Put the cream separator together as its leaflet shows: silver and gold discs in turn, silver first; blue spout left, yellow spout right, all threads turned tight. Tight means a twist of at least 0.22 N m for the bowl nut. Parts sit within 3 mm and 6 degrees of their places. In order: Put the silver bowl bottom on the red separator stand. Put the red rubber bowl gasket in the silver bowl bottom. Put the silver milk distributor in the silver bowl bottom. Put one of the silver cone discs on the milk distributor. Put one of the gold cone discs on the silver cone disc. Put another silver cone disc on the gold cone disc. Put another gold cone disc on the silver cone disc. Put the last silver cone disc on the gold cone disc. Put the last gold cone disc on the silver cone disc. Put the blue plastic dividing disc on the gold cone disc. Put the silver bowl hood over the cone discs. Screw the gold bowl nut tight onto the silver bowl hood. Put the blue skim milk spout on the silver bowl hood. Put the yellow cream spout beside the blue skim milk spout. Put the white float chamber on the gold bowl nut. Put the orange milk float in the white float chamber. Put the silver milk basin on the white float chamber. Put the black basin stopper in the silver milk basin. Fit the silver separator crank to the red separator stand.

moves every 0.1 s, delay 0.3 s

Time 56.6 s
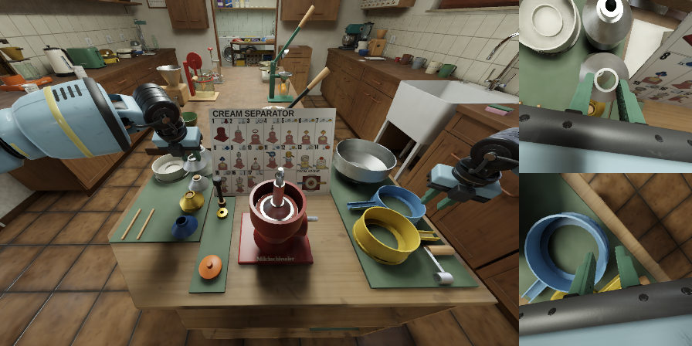C542 R626605324509598515587500450028e641543242 L448582356500592540600500501032e394534280 E500542

L534469475
L535470474
L535472474e519478502
L536472474
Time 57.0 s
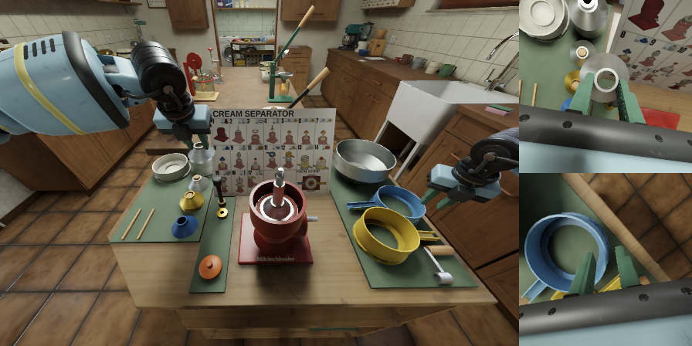C542 R626605324509598515587500450028e641543242 L462566346500592540600500501032e399525281 E500542

L536471474
L535471473
L535471473
L535472474
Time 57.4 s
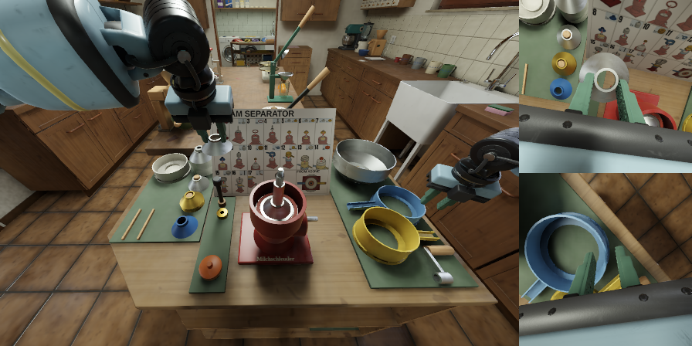C542 R626605324509598515587500450028e641543242 L477554334500592540600500501032e408516282 E500542

L536472474
L536474473
L537483472
L537495472e531487496
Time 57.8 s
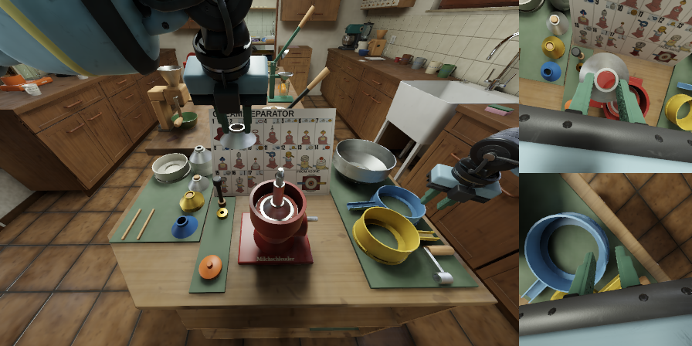C542 R626605324509598515587500450028e641543242 L493541322500592539600500501032e421507282 E500542

L529516478
L519533485
L510537493500500500500
L504531498
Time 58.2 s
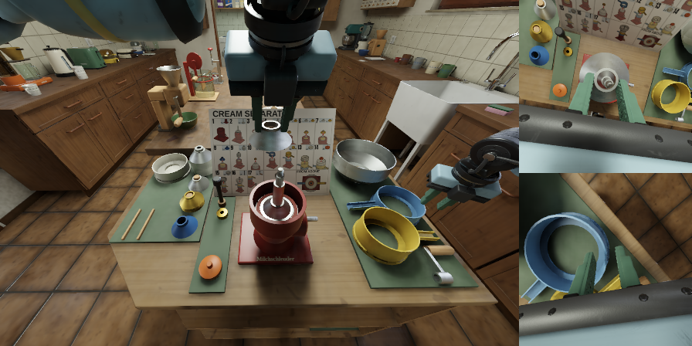C542 R626605324509598515587500450028e641543242 L508539311500592539600500501032e433502281 E500542

L501528499
L500526499
L499523500
L500520500
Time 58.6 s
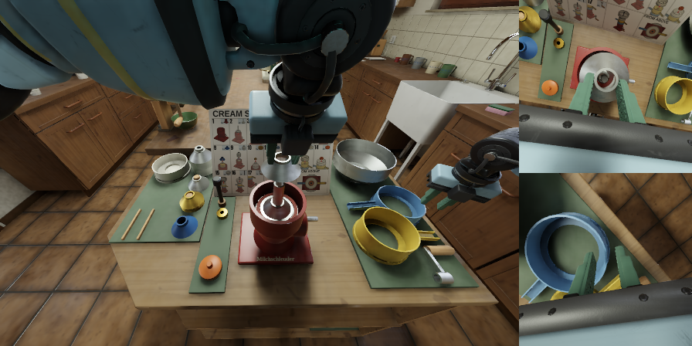C542 R626605324509598515587500450028e641543242 L511554309500592539600500501032e435508284 E500542

L500515500
L500510500
hold
L500501500
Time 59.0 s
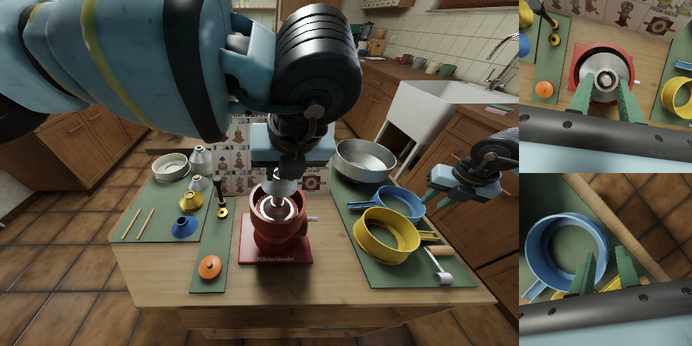C542 R626605324509598515587500450028e641543242 L511563309500592539600500501032e434512286 E500542

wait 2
L500501500
L500502500
L500503499
L500503499500501500500
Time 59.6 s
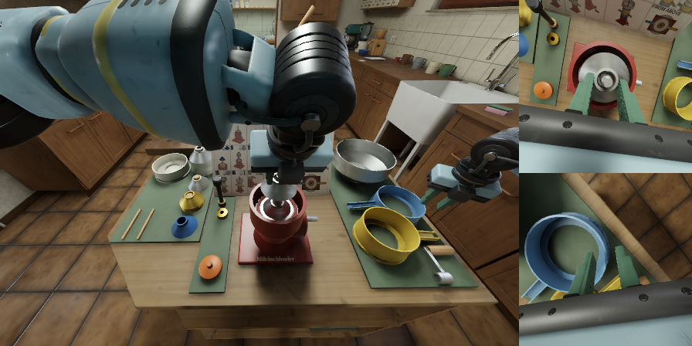C542 R626605324509598515587500450028e641543242 L511564309500592539600500501032e434512286 E500542

L500504500
L500504500
L500504500
L500504500
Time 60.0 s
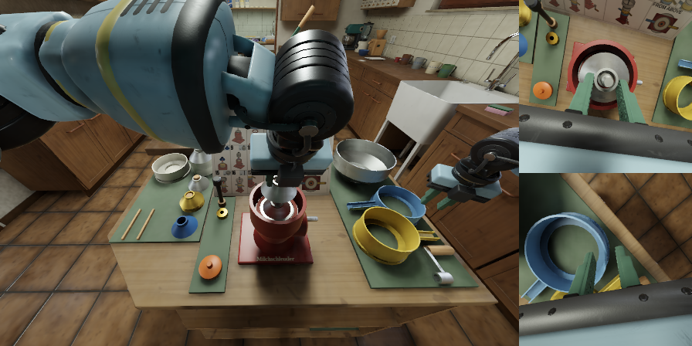C542 R626605324509598515587500450028e641543242 L511565309500592539600500500032e434513287 E500542

hold
hold
hold
L500509500
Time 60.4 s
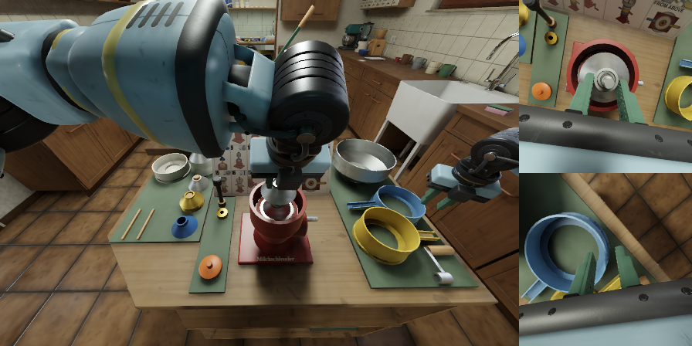C542 R626605324509598515587500450028e641543242 L511567309500592539600500500032e434514287 E500542

L500517500
L500522500e502507503
L500522500
L500521499
L500517500
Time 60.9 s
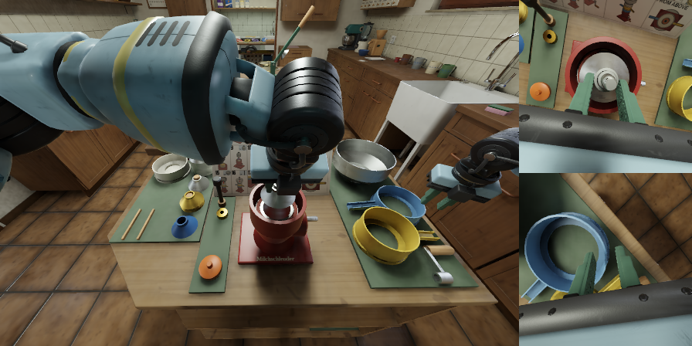C542 R626605324509598515587500450028e641543242 L511572309500592539600500500032e435516288 E500542

L500511500
L500507500
L500504500
hold
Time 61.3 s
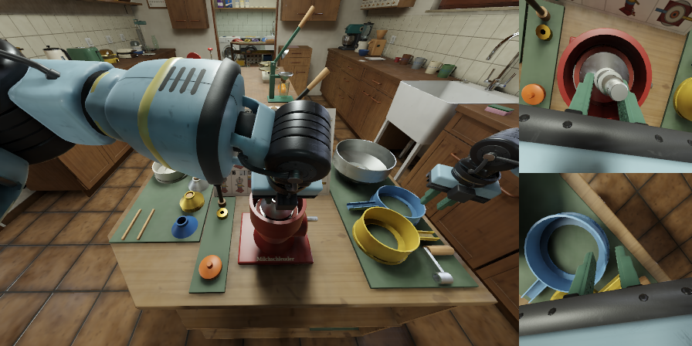C542 R626605324509598515587500450028e641543242 L511580309500592539600500500032e435520289 E500542

hold
L500502500499500500514
hold
hold
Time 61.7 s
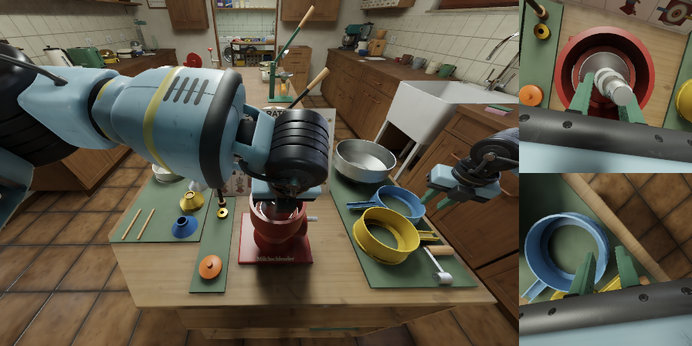C542 R626605324509598515587500450028e641543242 L511581309500592540600500500032e435520289 E500542

hold
L500496500
L500490500
L500479500
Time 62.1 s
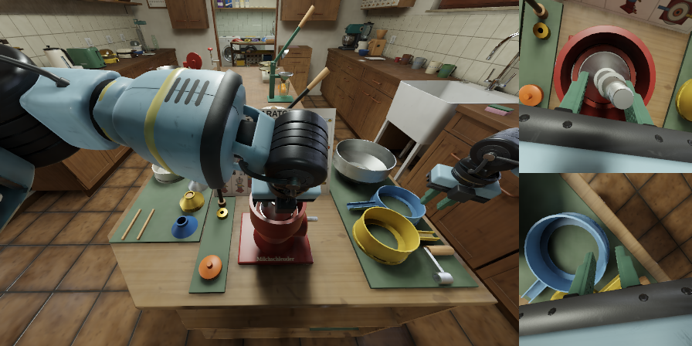C542 R626605324509598515587500450028e641543242 L511582309500592539600500500046e435521289 E500542

L500467500
L500457500
L500451500
L497448502e498475488
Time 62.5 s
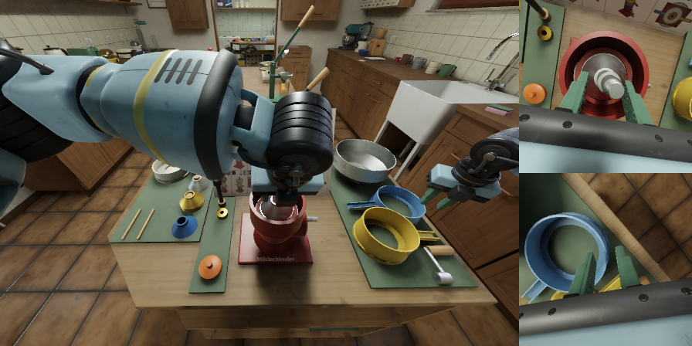C542 R626605324509598515587500450028e641543242 L511573309500592539600500500046e435516288 E500542

L493449504
L483460507
L471479513
L462500517
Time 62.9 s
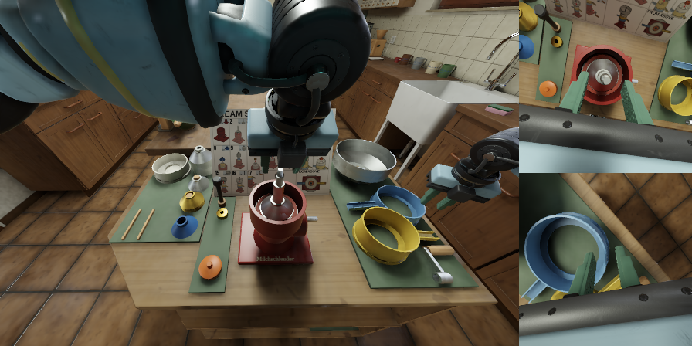C542 R626605324509598515587500450028e641543242 L510551309500592539600500500046e433506283 E500542

L459519518
L460529518500499500500
L462533517
L462534516
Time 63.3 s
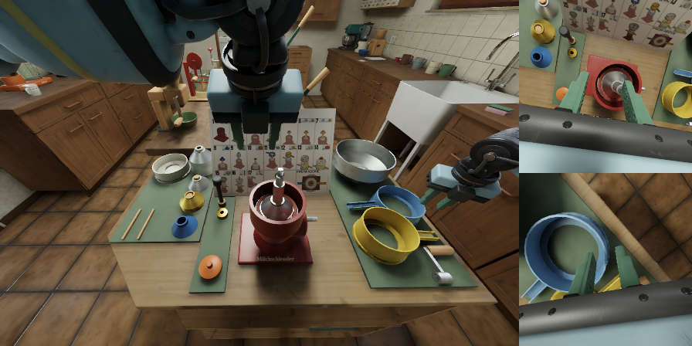C542 R626605324509598515587500450028e641543242 L494549316500592539600500500046e419509282 E500542

L462533516e467519494
L462533516
L462533516
L462534517
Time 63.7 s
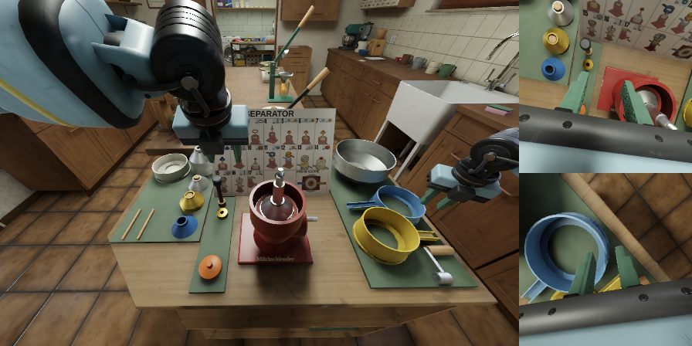C542 R626605324509598515587500450028e641543242 L478563323500592539600500501046e404518281 E500542

L462533517
L463534516
L464536515
L467537514e482518490
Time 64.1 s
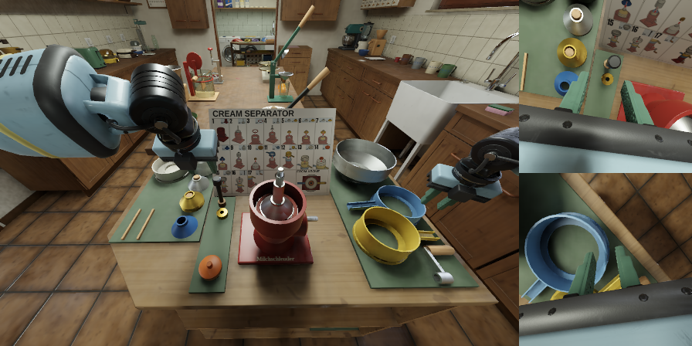C542 R626605324509598515587500450028e641543242 L461578331500592539600500501046e391528277 E500542

L472538512e487517492
L480533509e490515494
L489524504
L495514502
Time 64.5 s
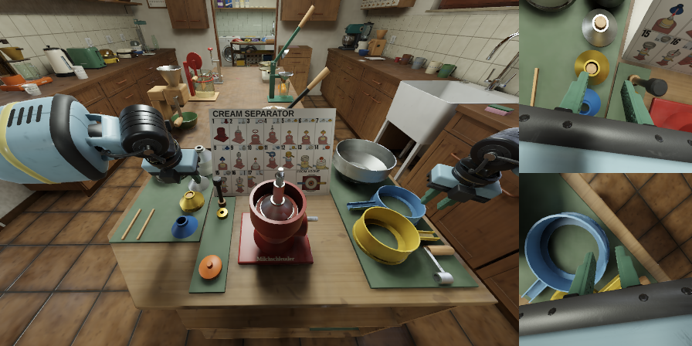C542 R626605324509598515587500450028e641543242 L446594337500592539600500501046e383537273 E500542

L498511501
L500507500
hold
hold
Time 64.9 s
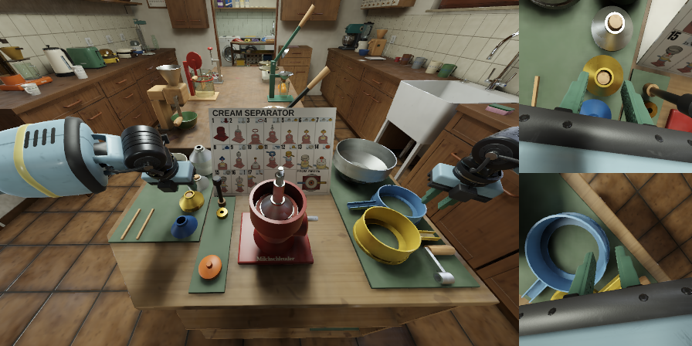C542 R626604324509598515587500450028e641543242 L443602338499592539600500501046e382540272 E500542

L500500500
hold
L500504500
L500510500
L500514500
L500514500
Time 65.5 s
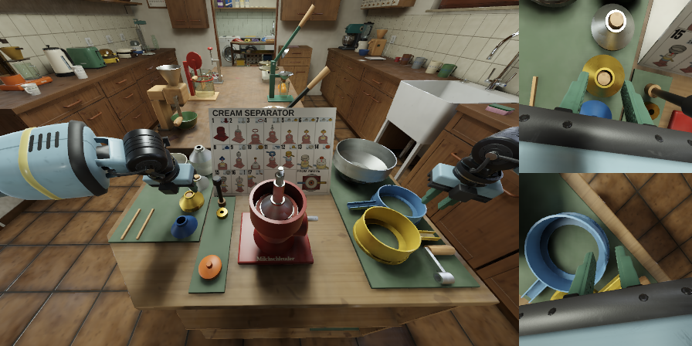C542 R626604324509598515587500450028e641543242 L443603338500592539600500501046e382541272 E500542

L500511500500500499500
L500508500
L500505500
hold
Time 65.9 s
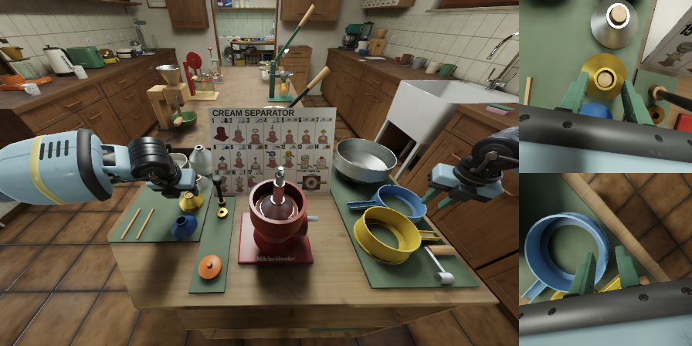C542 R626604324509598515587500450028e641543242 L443608338500592539600500501046e382544272 E500542

hold
L500500499500500500494
hold
L499500500500500500494
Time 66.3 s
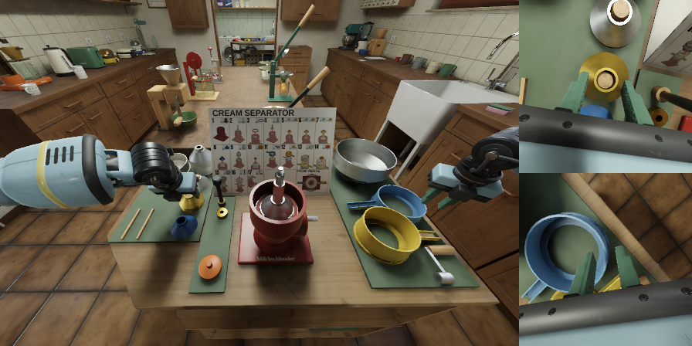C542 R626604324509598515587500450028e641543242 L443610338500592539600499501046e382544272 E500542

hold
L500500500500500500494
hold
hold
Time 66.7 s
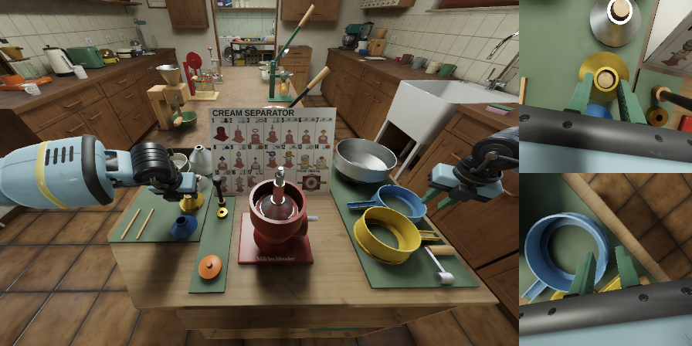C542 R626604324509598515587500450028e641543242 L443610338500592539600499501034e382544272 E500542

hold
L501487500500500500494
L502473499e499485498
L506461495e500479498
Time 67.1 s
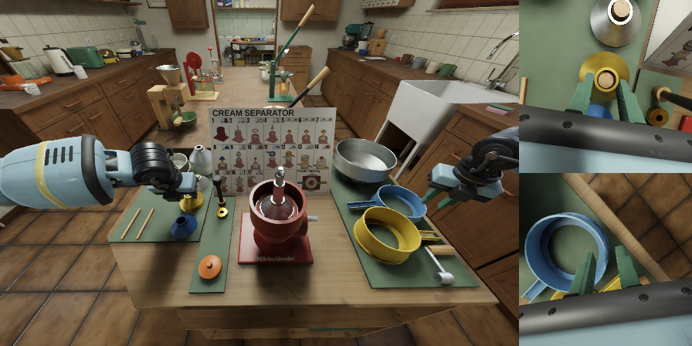C542 R626604324509598515587500450028e641543242 L443610338500592539600499501033e382544272 E500542

L511455491e503478500
L517454487
L522456484
L526460480
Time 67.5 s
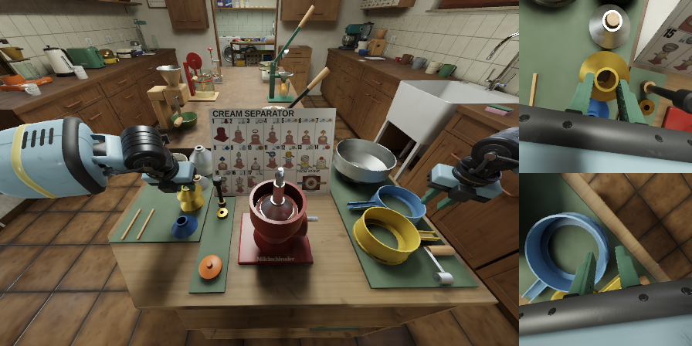C542 R626605324509598515587500450028e641543242 L446595336500592540600499501032e382537272 E500542

L529464477
L531467476e519475507
L533468475e522476508
L534468477e525478509
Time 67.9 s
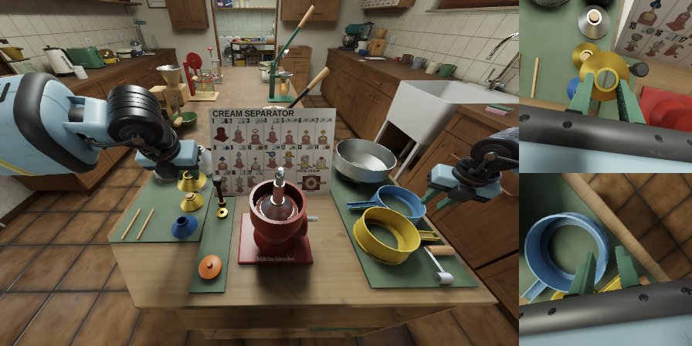C542 R626605324509598515587500450028e641543242 L457577327500592540600499501032e387528274 E500542

L535469479500501501500e527476508
L536467481
L536467483
L537466487
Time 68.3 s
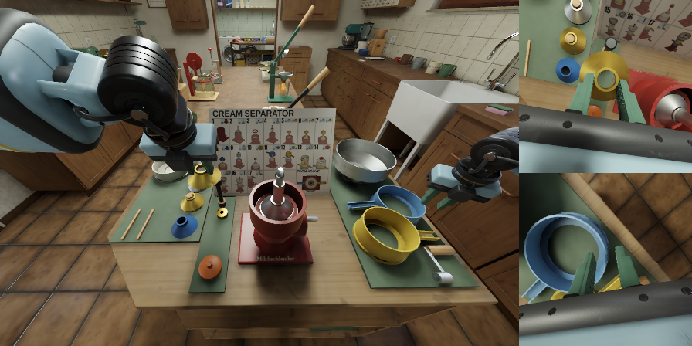C542 R626605324509598515587500450028e641543242 L472563317500592540600500501032e397518277 E500542

L538466490
L538465493
L539467495
L540477496
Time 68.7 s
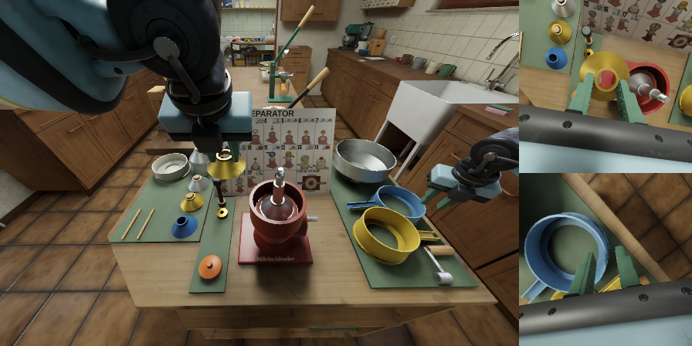C542 R626605324509598515587500450028e641543242 L488548311500592539600500500032e413508280 E500542

L539491497
L530513499e527500503
L519531499e515507506
L509535500
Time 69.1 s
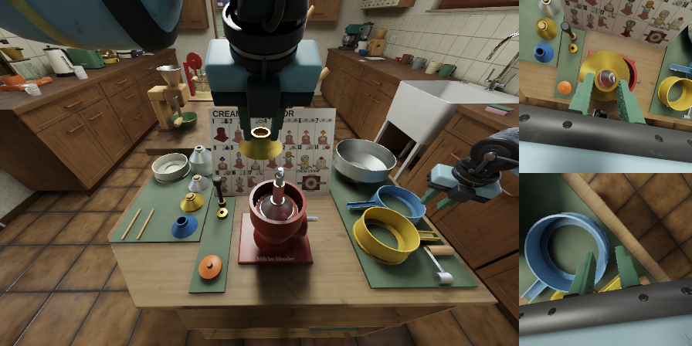C542 R626605324509598515587500450028e641543242 L505538309500592539600500500032e430502280 E500542

L503531500
L501528500
L500525499
L500523499
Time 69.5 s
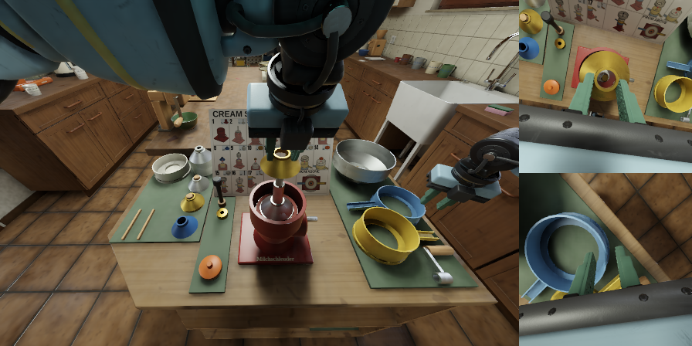C542 R626605324509598515587500450028e641543242 L511552309500592539600500500032e434506283 E500542

L499519500
L500514500
L500509500
L500505500
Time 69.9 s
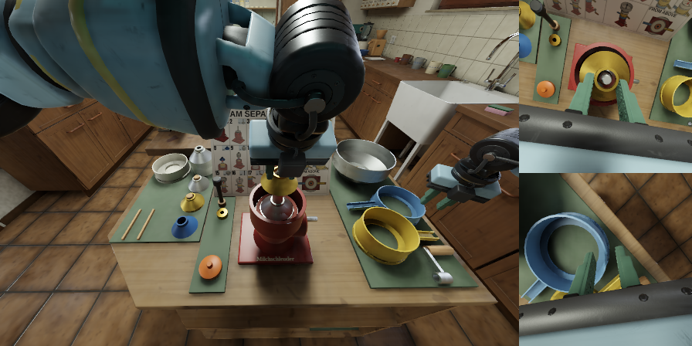C542 R626605324509598515587500450028e641543242 L511562308500592539600500500032e434510285 E500542

hold
hold
L500501500
L500502499
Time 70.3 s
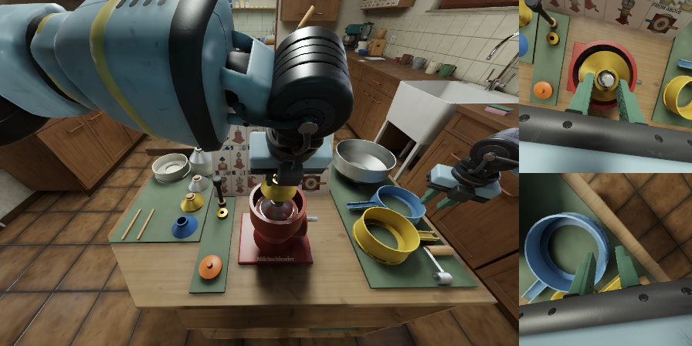C542 R626605324509598515587500450028e641543242 L511565309500592539600500500032e434512286 E500542

L500503499
L500503500
L500503500500499501500
L500504500
L500504500500500500500
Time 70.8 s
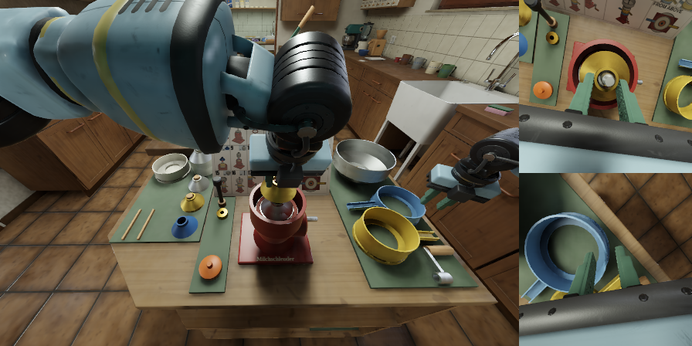C542 R626605324509598515587500450028e641543242 L511566308500592539600500500032e434512286 E500542

L500504500
hold
L500501500
hold
